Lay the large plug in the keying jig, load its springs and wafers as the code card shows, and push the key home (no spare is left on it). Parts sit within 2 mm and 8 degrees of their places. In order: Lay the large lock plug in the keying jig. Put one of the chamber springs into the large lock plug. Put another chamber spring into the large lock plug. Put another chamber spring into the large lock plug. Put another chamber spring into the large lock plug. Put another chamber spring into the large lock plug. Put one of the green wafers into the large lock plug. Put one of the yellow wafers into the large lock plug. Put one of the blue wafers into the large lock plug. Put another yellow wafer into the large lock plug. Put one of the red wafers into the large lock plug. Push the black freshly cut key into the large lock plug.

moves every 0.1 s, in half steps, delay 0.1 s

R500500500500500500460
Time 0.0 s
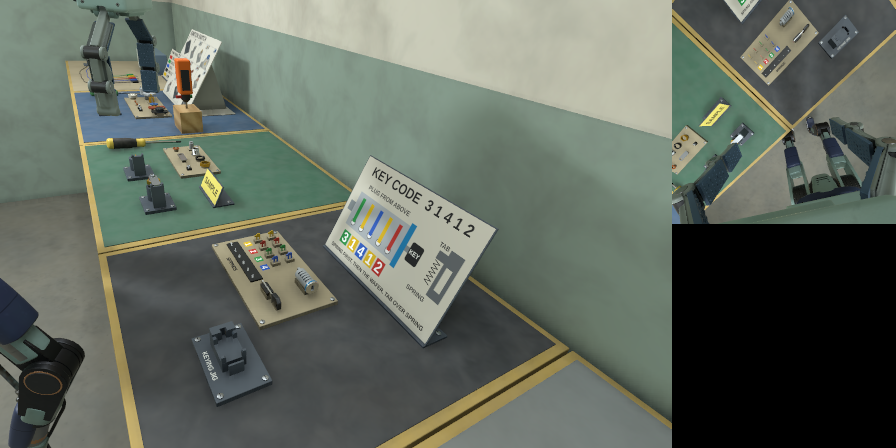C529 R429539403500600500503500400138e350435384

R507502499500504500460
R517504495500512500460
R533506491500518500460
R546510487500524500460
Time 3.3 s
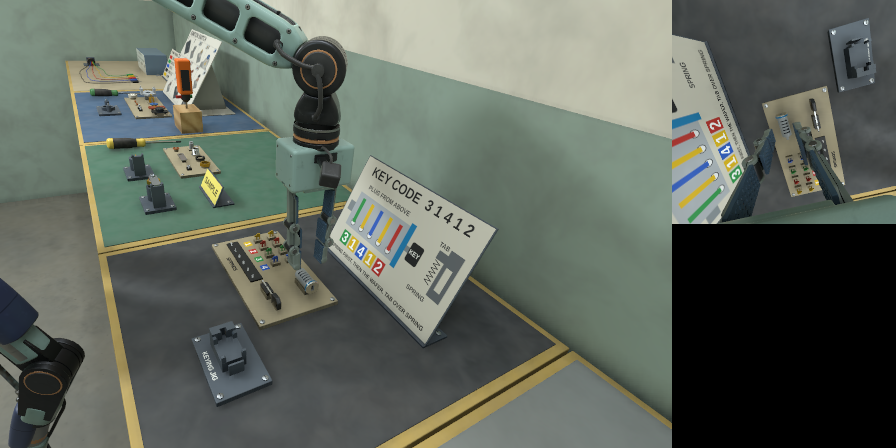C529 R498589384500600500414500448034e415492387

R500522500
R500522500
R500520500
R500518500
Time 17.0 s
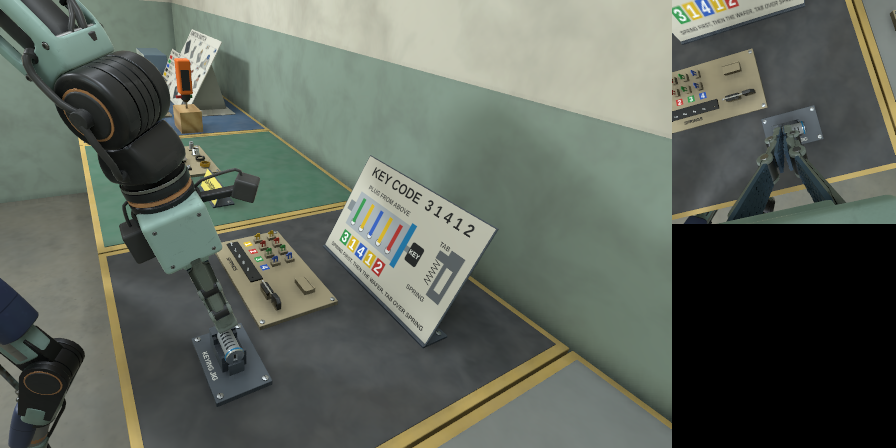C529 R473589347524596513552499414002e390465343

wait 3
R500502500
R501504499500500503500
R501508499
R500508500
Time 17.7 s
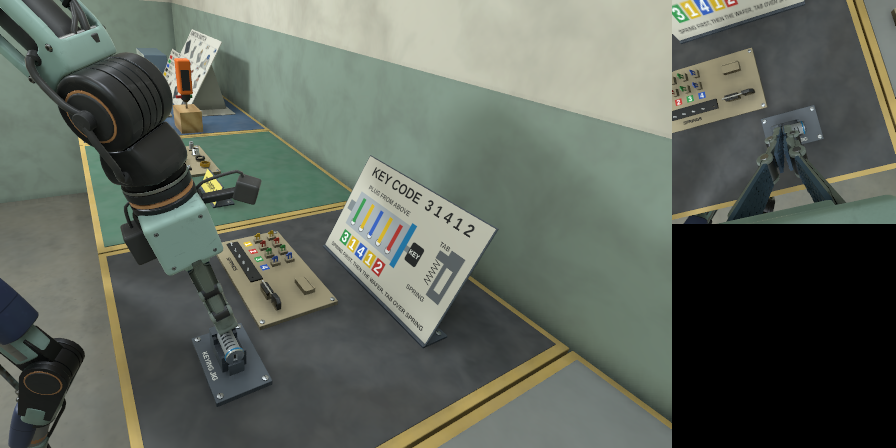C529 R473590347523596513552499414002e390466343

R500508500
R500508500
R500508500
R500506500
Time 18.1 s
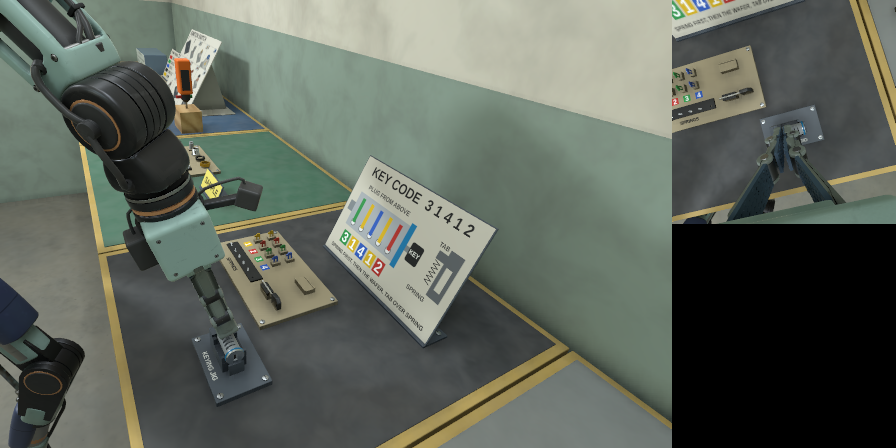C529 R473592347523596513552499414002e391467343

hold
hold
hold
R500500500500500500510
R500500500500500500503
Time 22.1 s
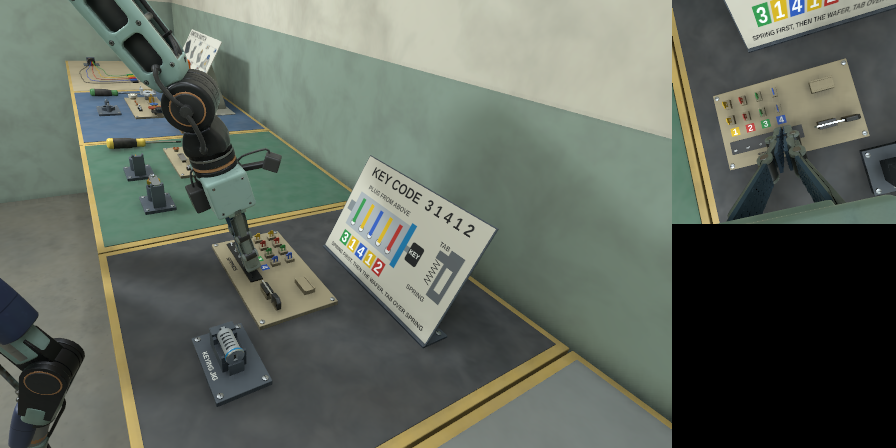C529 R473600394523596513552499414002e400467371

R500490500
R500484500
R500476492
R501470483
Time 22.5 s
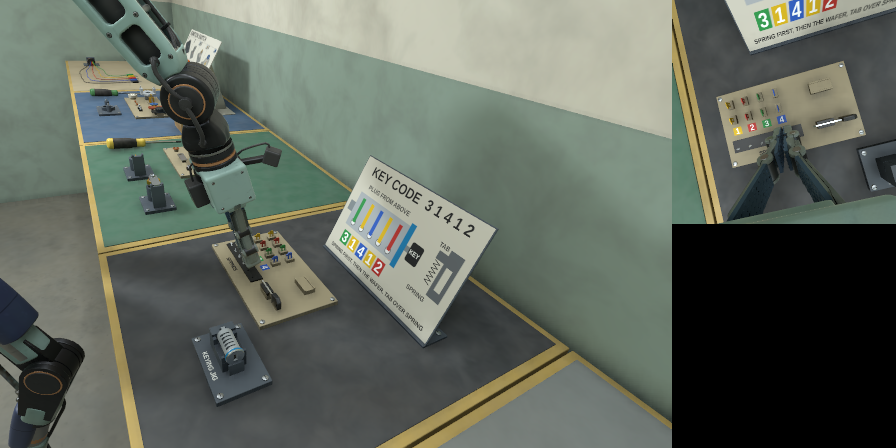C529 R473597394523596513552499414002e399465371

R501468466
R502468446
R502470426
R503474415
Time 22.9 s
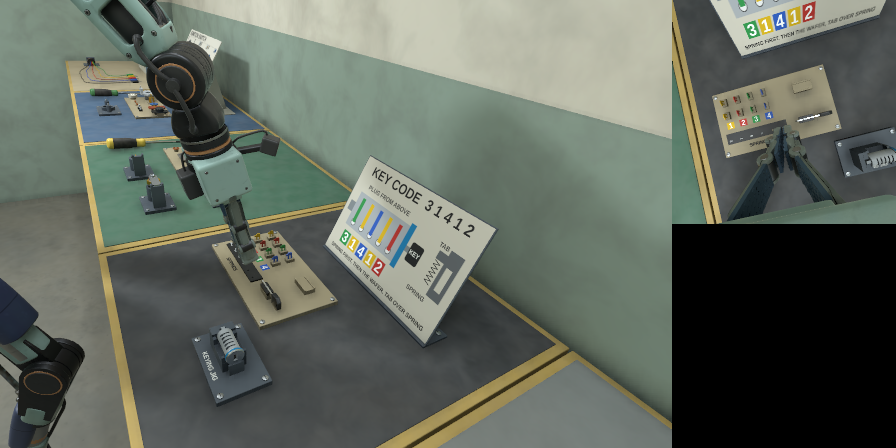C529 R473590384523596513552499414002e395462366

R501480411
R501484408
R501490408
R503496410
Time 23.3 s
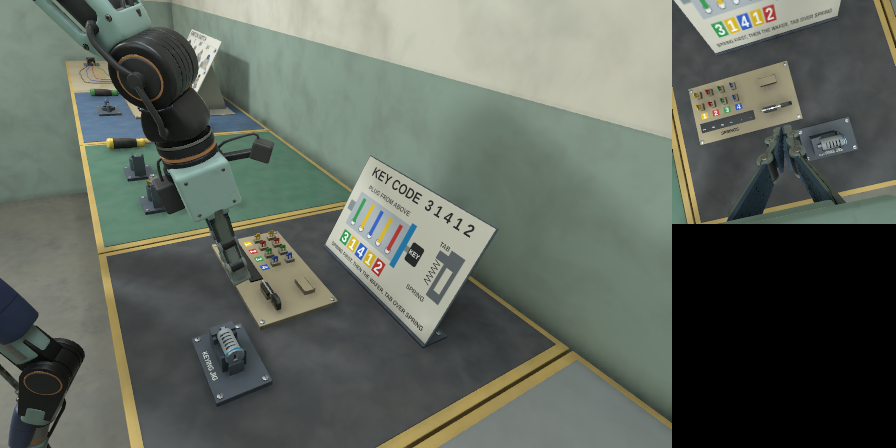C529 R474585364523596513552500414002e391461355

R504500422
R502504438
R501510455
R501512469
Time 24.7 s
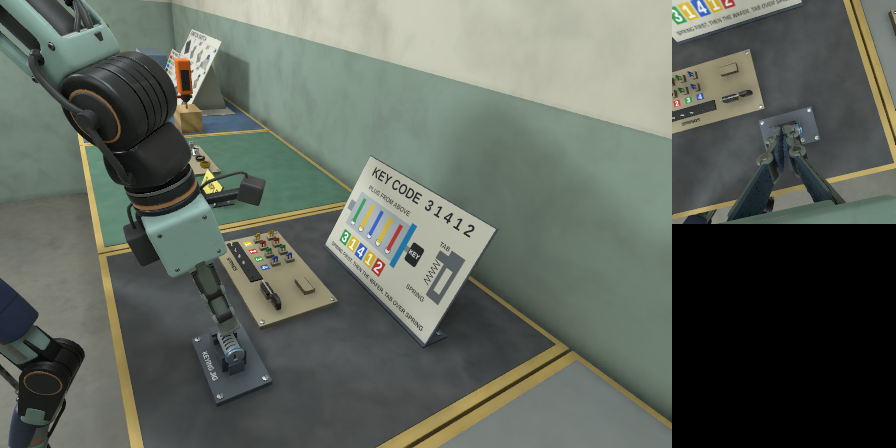C529 R474589346523596513552499414002e391466343

R500506500
R500508500
R500508500
R500508500
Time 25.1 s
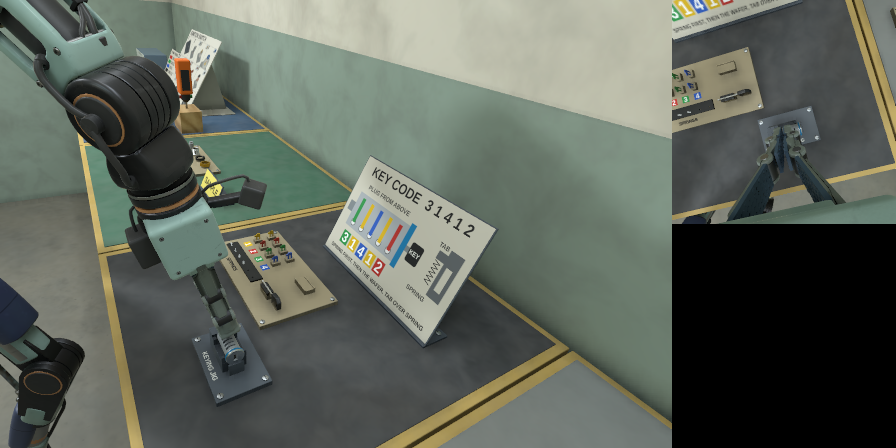C529 R474590346522597512552499414002e391467343

R500506500
R500506500
R500506500
hold
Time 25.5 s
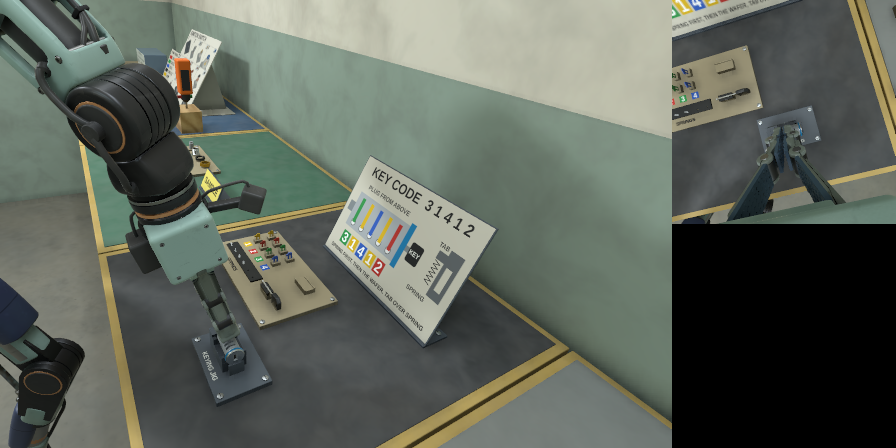C529 R474592346522597512552499414002e392468343

R500500500
R501500501
hold
hold
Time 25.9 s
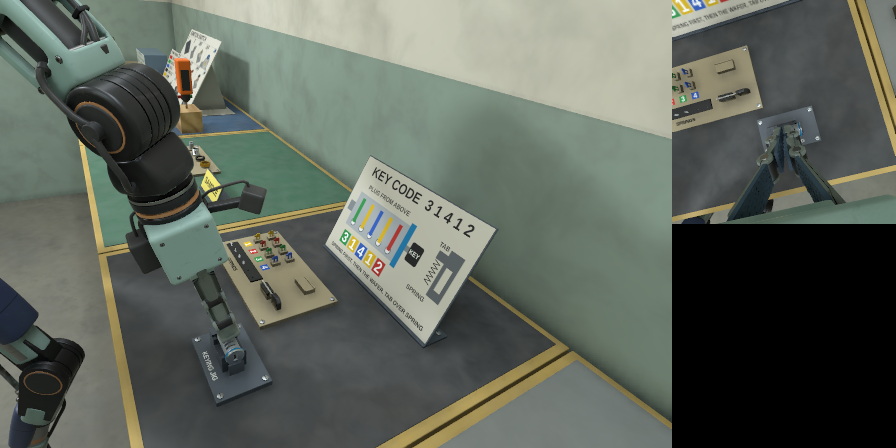C529 R474592346522597513552499414002e392468343

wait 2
R500498500
R500496500
R500494500
hold
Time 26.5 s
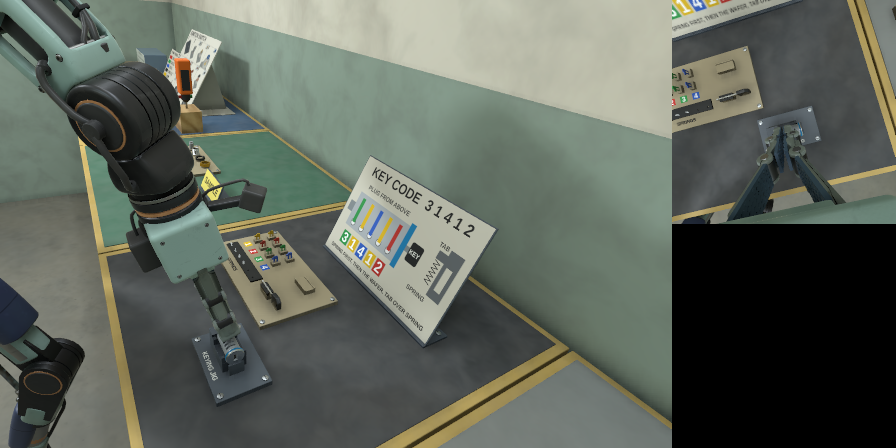C529 R474591346522597512552499414002e392467343

R500498500
hold
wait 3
R500500500501500499500
R500502500
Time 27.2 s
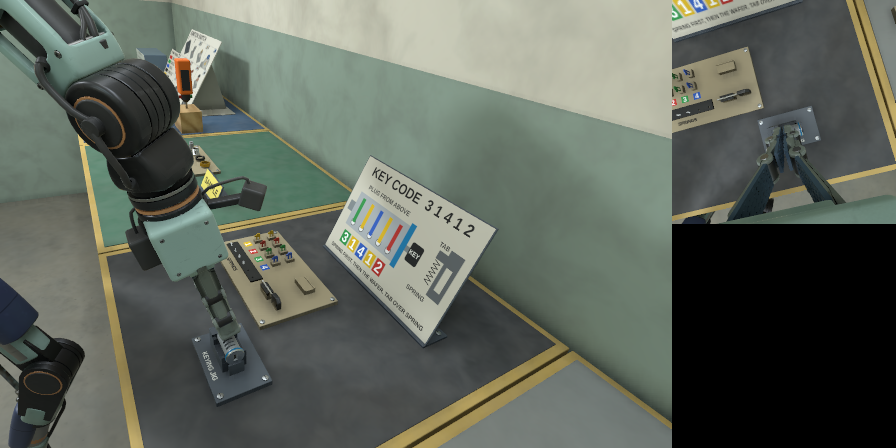C529 R474591346523597513552499414002e392467343

R499502499501500499500
R499502499501500499500
R499504499
R500506500
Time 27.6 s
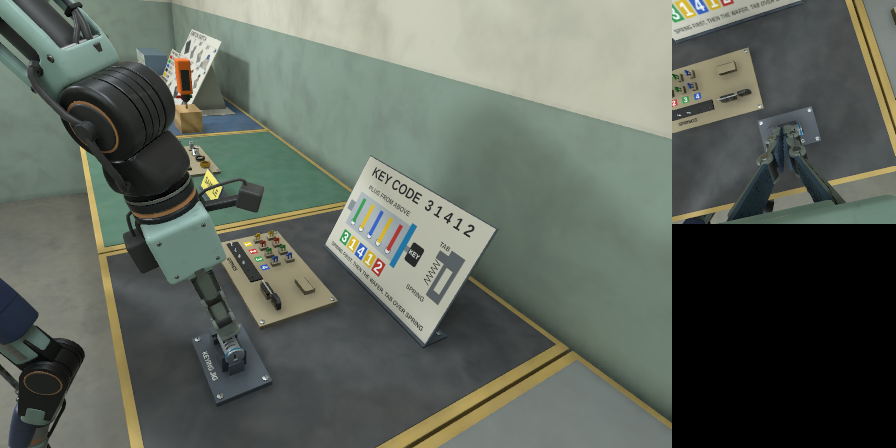C529 R474591346524596514552499414002e391467342

R500506500
R500504500
hold
hold
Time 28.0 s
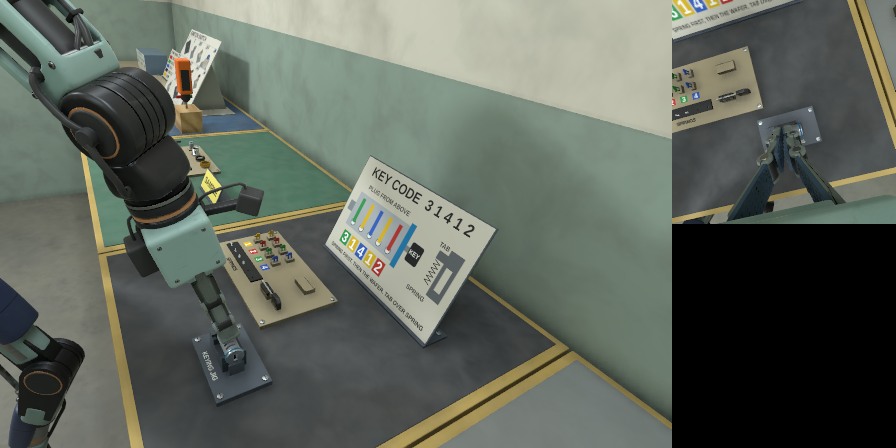C529 R474592346524596514552500414002e391468342

R500500500500500500510
R500500500500500500503
hold
R500496500
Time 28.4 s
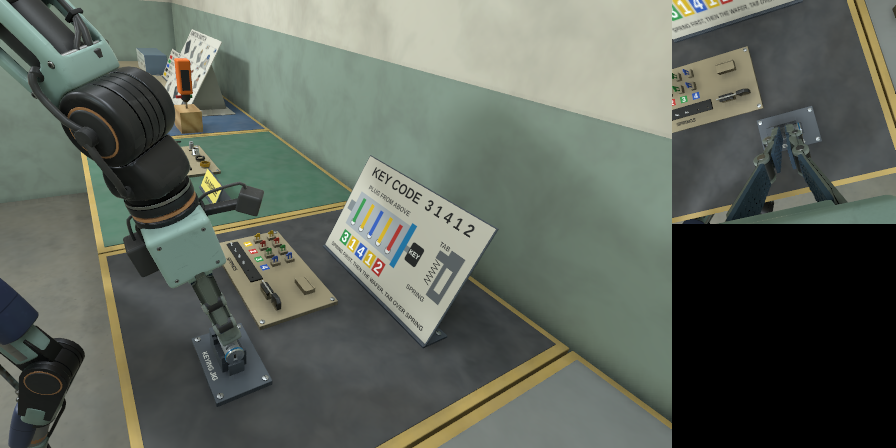C529 R474592346524596514552500414008e391468342

R500490500
R500484500
R500482503
R498482516
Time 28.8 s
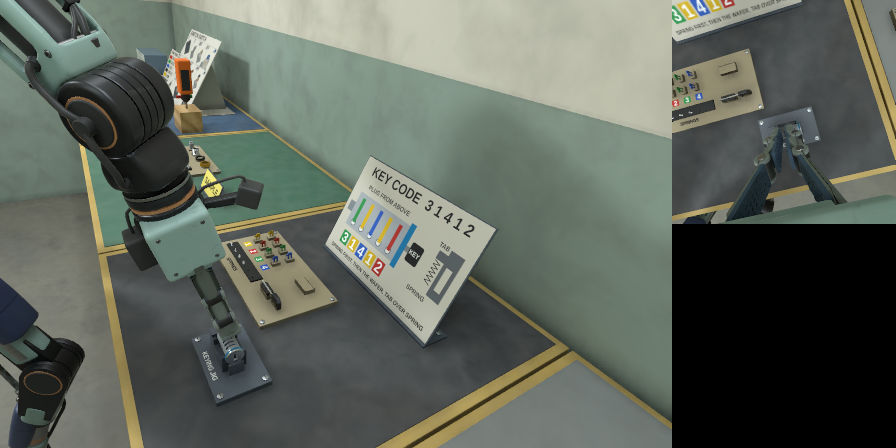C529 R474590346524596514552499414008e391467342

R498484532
R497488552
R495492568
R495498585
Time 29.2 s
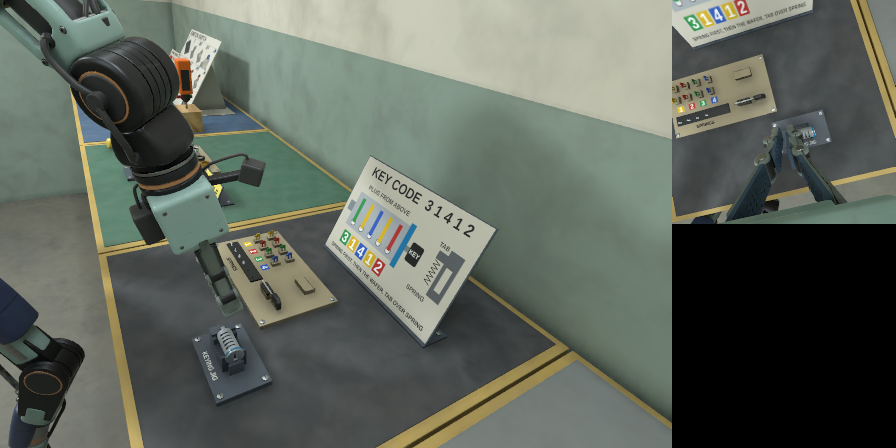C529 R474587354524596514552500414008e390464346

R494502596
R493508600500500503500
R493510597
R493516597
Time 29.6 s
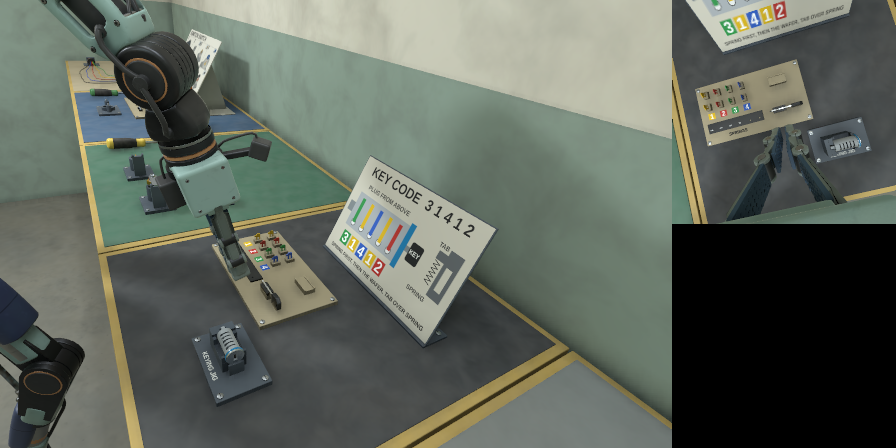C529 R472587375523596513552500414008e392461357

R493520595
R493524580
R495526562
R496526539
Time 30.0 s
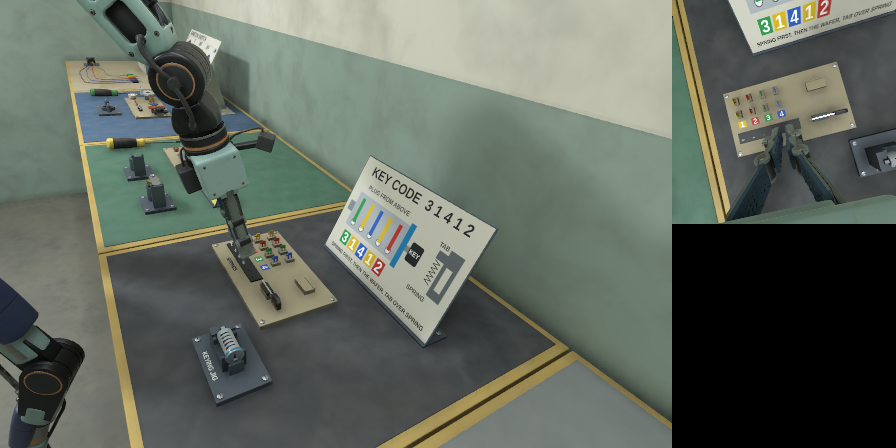C529 R471592394522597513551500414008e395461369

R498526524
R498522510
R501518501
R501514499
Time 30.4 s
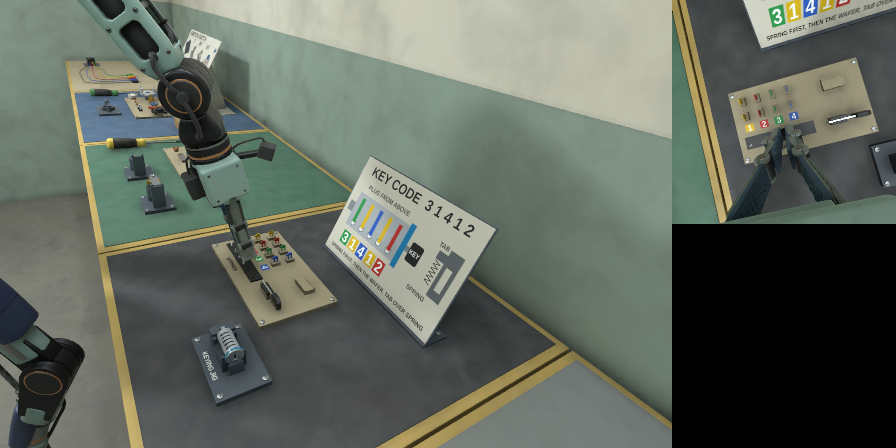C529 R470597398523596514552500414008e398464374

R500512500
R500508500
R500504500
hold
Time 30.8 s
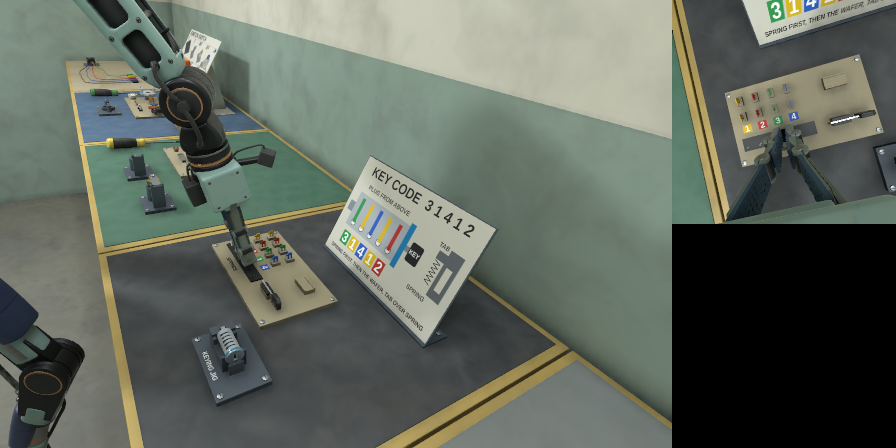C529 R470600398522596514552500414008e400465373

hold
R500500500500500500492
hold
hold
hold
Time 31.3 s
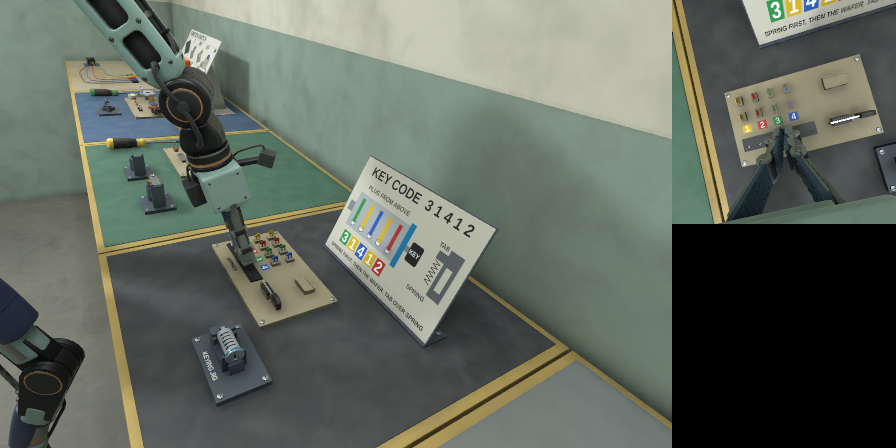C529 R470600398523596514552500414003e400465373

hold
hold
R500496500
R500494500
R500490500
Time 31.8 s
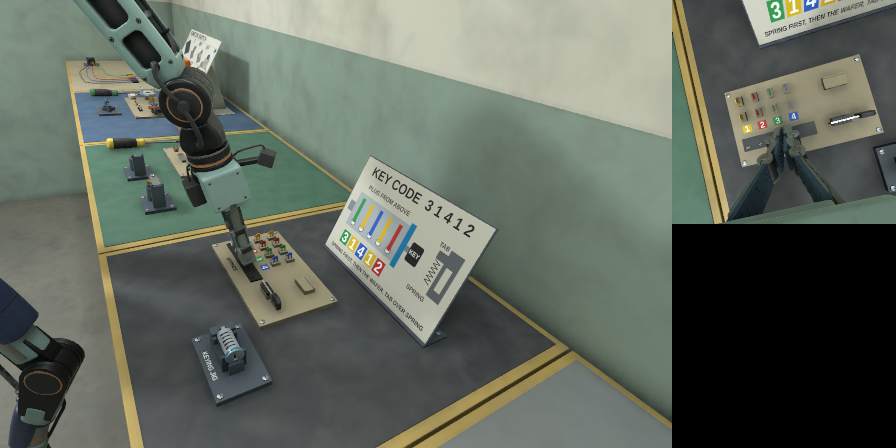C529 R470599398523596514552500414002e400465373

R500484497
R500476492
R501470480
R504466458
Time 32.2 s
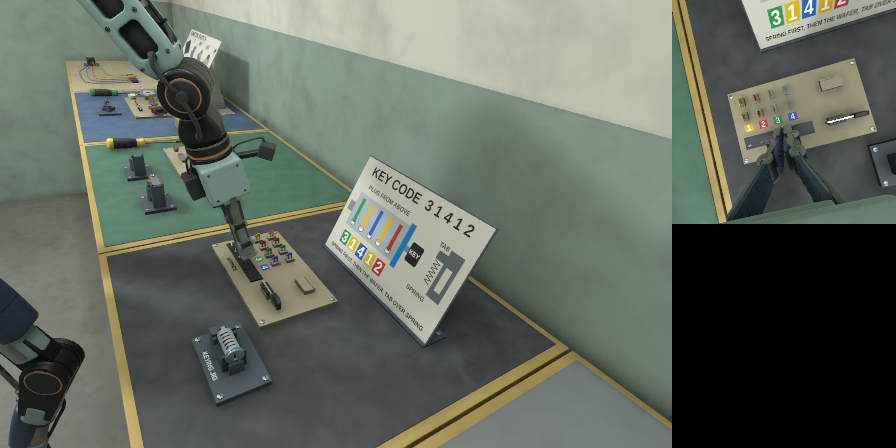C529 R470596398523596514552500414002e398463373

R506468437
R507470417
R509474404
R510480400
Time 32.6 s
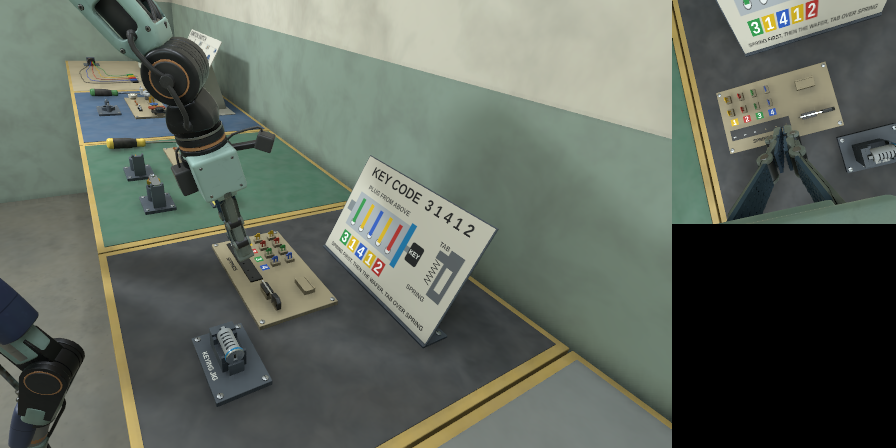C529 R471589385523596514552500414002e394460365

R509488398
R509492398
R509494401
R508498415
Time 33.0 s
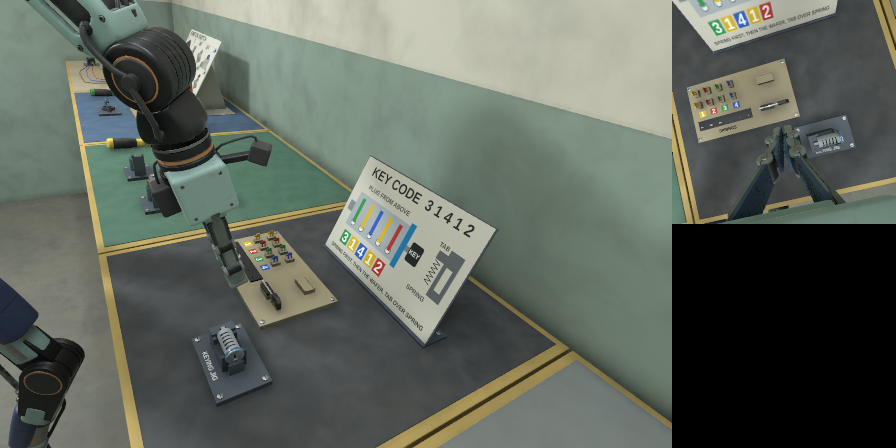C529 R473585362522596514552500414002e391462352

R506506431
R504510449
R504512466
R502514484
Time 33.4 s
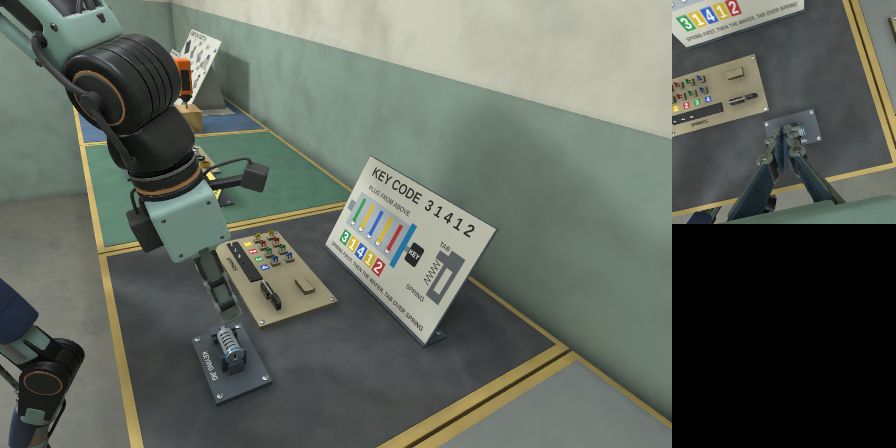C529 R475586346522596514552500414002e390465344

R500514494
R499510499
R500506500
hold
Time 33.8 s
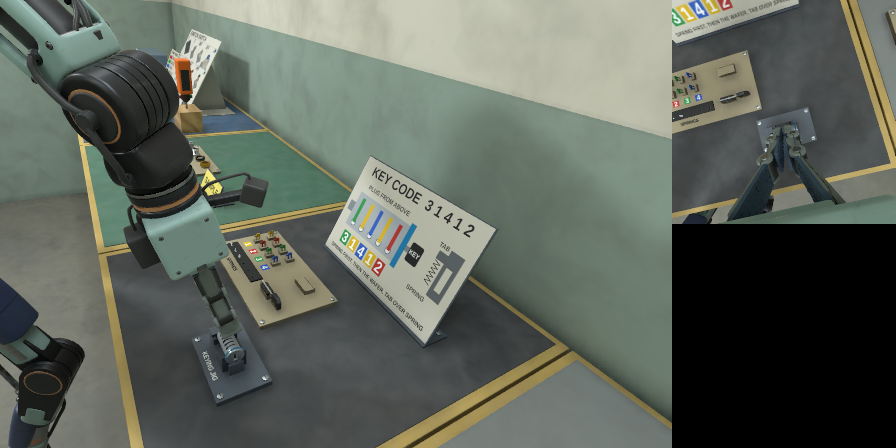C529 R475589344522596514552500414002e391467342

hold
hold
R500502500
R499504501500500497500
R499506501
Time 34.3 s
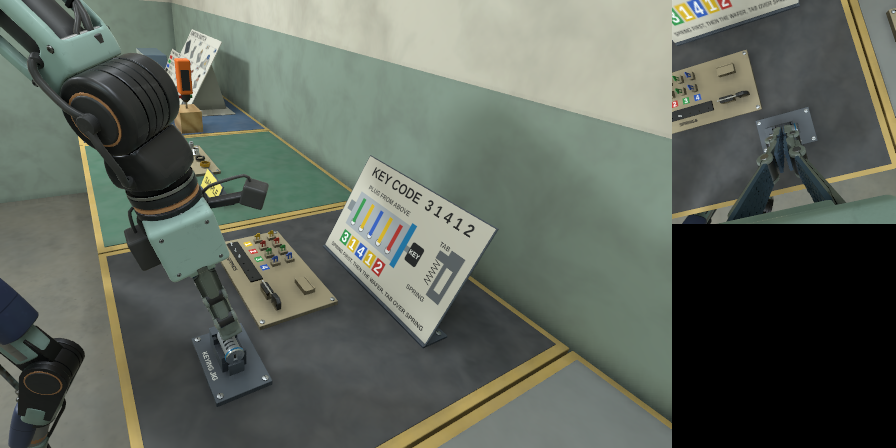C529 R475589344523596514552500414002e391467342

R499506501
R500508500
R500508500
R500506500
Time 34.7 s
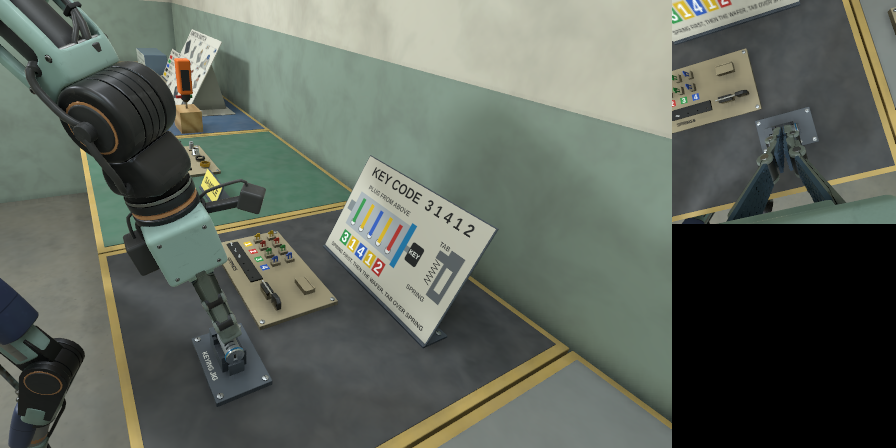C529 R475591344524596514552499414002e391468342

R500506500
R500506500
hold
hold
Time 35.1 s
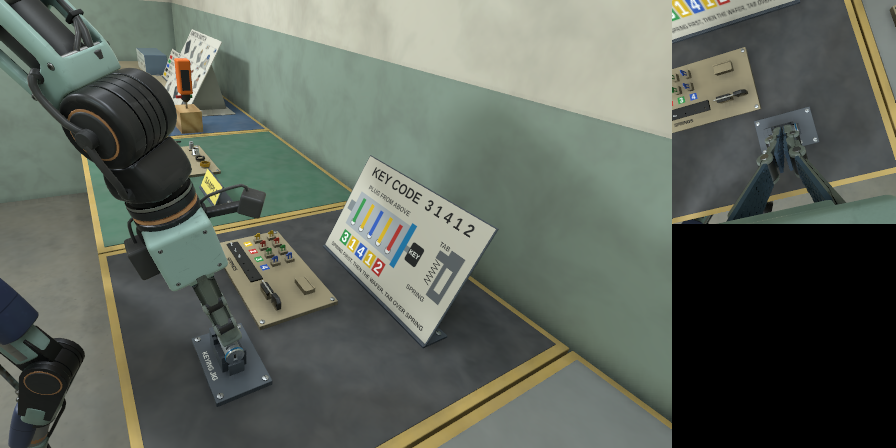C529 R475592344524596514552499414002e392468342

hold
R500500500500500500510
R500500500500500500503
R500498500
R499494501
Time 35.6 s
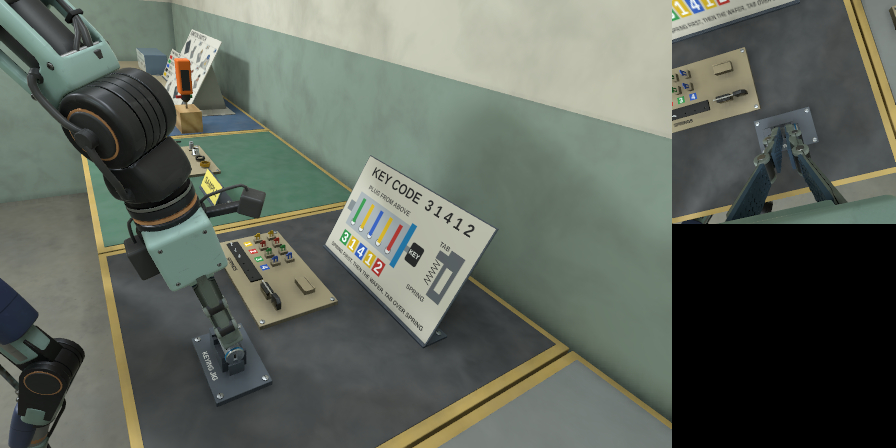C529 R475592344524596514552499414008e392468342

R500488500
R500482500
R501480507
R498482521
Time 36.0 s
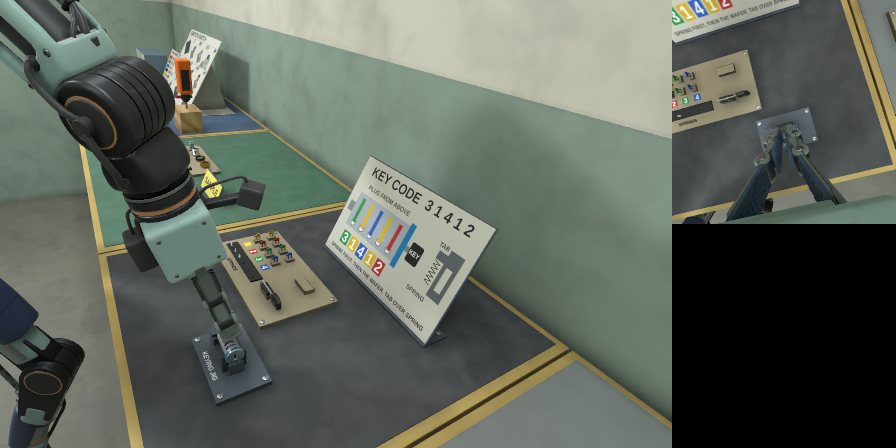C529 R475589345524596514552499414008e391467342

R495486538
R494490555
R491496572
R489500582
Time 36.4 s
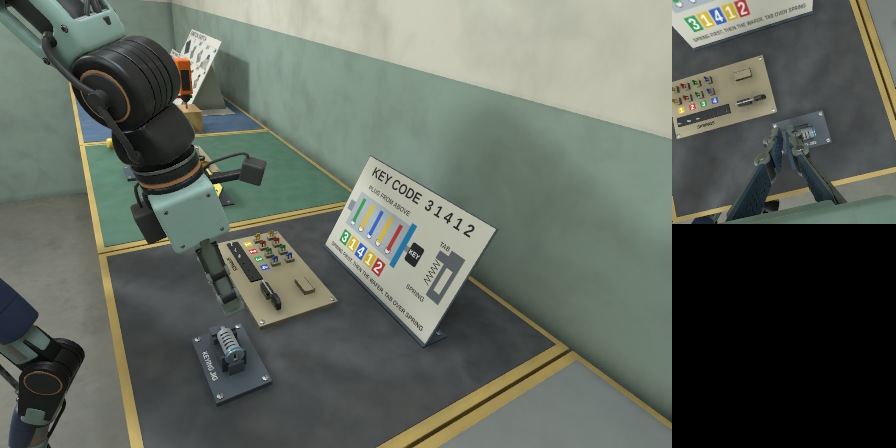C529 R474586354524596514552499414008e390463347

R489502590
R489504593500500503500
R487506592
R489510590
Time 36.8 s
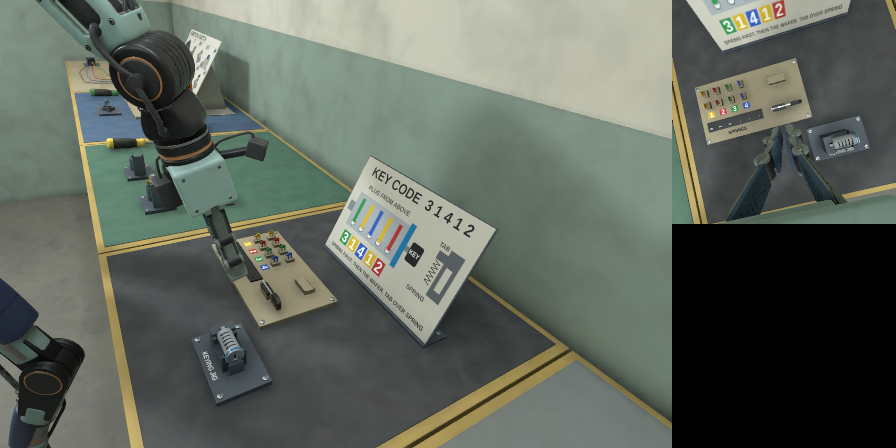C529 R471587374523596513551500414008e391460357

R490514592
R487518589
R490520580
R492522565
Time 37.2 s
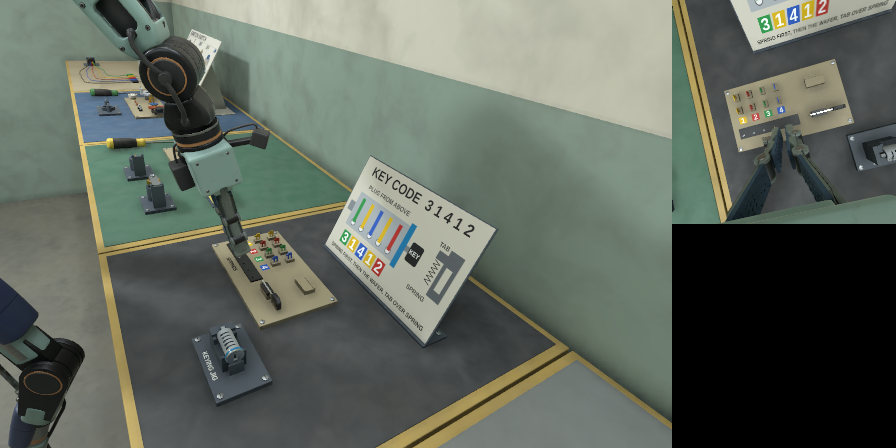C529 R469590394523596513551500414008e394459369

R493526548
R496526528
R497522514
R500518506
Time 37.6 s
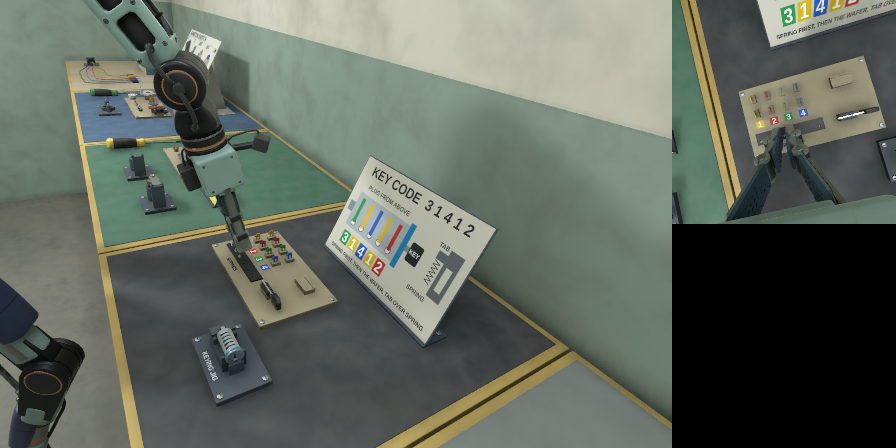C529 R467596403523596513551500414008e397462377

R500516500
R500512500
R499510499
R500506500
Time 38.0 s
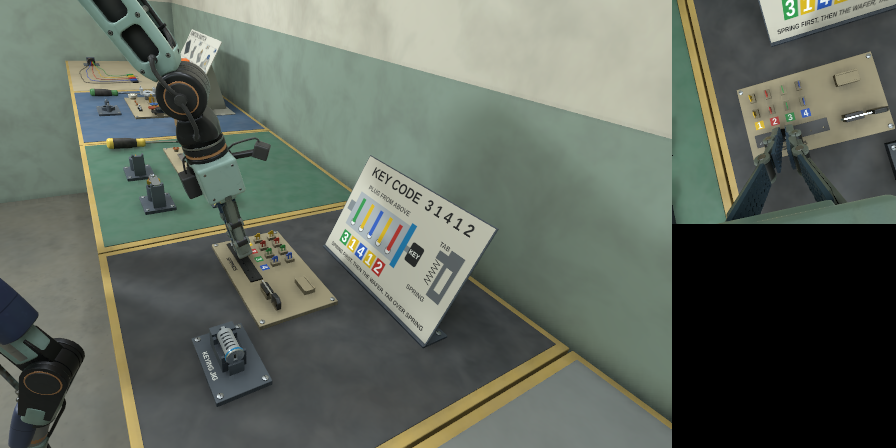C529 R467599403523596514552500414008e398464377

R501504499
hold
hold
hold
R500500500500500500492
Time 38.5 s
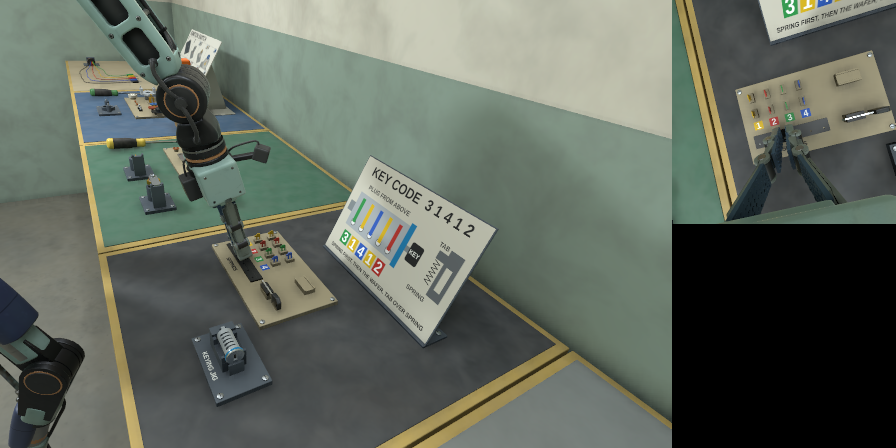C529 R467600403523596514552500414008e399464377

hold
hold
hold
hold
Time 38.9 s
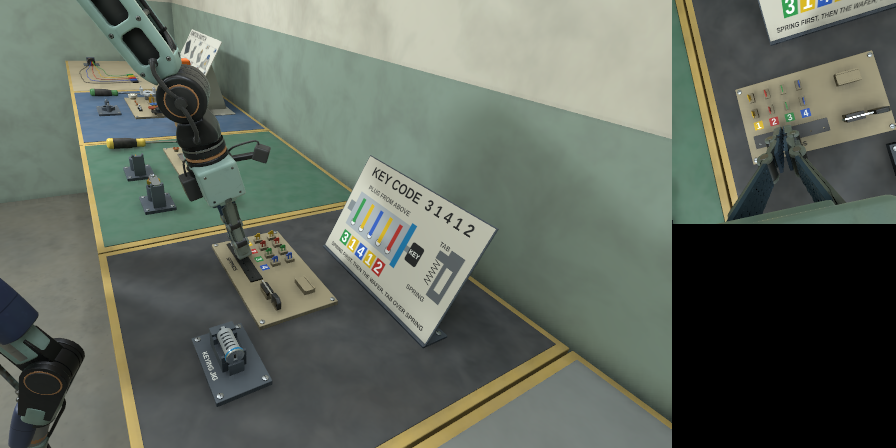C529 R468600403523596514552500414002e399464377

hold
R500498500
R500494500
R500488500
R499484499
R500478492
